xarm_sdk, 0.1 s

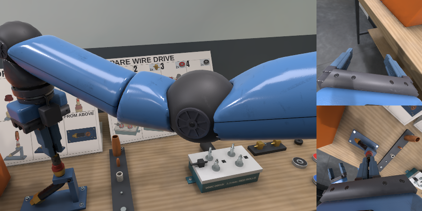R 620 161 175, 0 0 -100, 39 -92 0, 8. L 411 368 -19, 63 53 -57, 64 -77 0, 94. Base. Camera 177 168 479, 74 -48 -47, -54 -84 -1
right.set_servo_cartesian([620.1, 160.8, 174.7, 179.8, -0.1, 23.0])
right.set_gripper_position(76)
left.set_servo_cartesian([411.0, 367.5, -18.7, 180.0, -55.1, 39.8])
left.set_gripper_position(850)
base.move(0.0, 0.0, 0.0)

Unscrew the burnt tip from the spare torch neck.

right.set_servo_cartesian([619.4, 161.0, 174.4, 179.8, -0.1, 22.5])
right.set_gripper_position(202)
left.set_servo_cartesian([410.8, 367.6, -18.6, 180.0, -55.1, 39.8])
base.move(0.0, -0.1, 0.0)
